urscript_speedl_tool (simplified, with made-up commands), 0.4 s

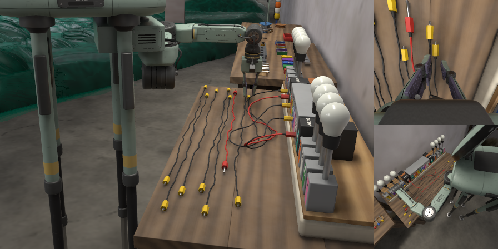R 280 541 1764, 1 100 10, 99 0 -11, 23. Base. Camera 588, 1 37 93, 100 -2 0

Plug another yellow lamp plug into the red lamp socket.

speedl(in_tool([0.011, 0.000, 0.019, 0.01, -0.12, -0.02]), a=5)
rq_move(208)
set_base([0.000, 0.000, 0.000])
